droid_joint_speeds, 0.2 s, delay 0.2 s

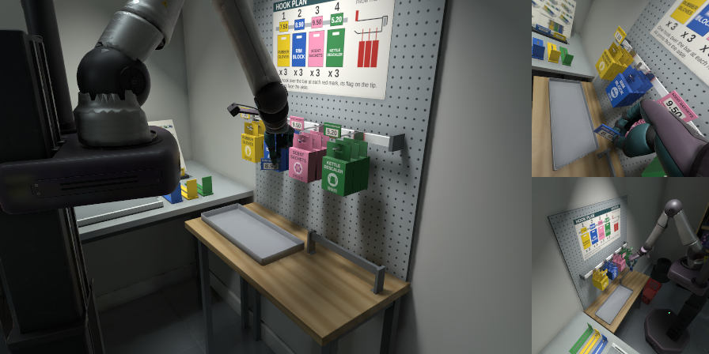R joints -32 39 -17 120 -64 -39 35, 452 234 341, 8 11 -99, 51 85 14, 0, tips 15 40 124, 23 52 125, 6 54 125, -10 43 56, -22 42 51. Torso joints 913. Base. Camera 84 -668 606, 34 89 -31, 93 -35 0

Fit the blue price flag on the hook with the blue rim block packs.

[-0.74, -0.31, -0.20, -0.21, 0.95, 0.94, 0.06, 1.00, 0.000, 0.000, 0.000, 0.000, 0.000, 0.000, 0.000, 0.000, 0.000, 0.000, 0.000, 0.000, 0.000, 0.000, 0.000, 0.000, 0.000, 0.000, 0.00]
